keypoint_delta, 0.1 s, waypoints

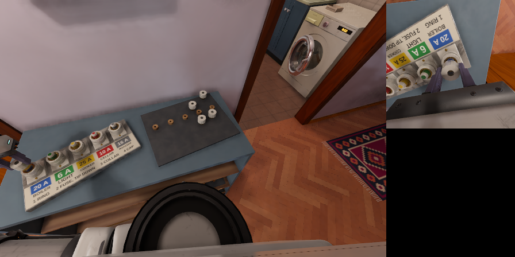R -619 513 226, 0 100 0, -90 0 -43, 39. Base. Camera 1421, 0 80 60, 100 0 0

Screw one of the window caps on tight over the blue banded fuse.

R500514499491499497508499504 B500500500
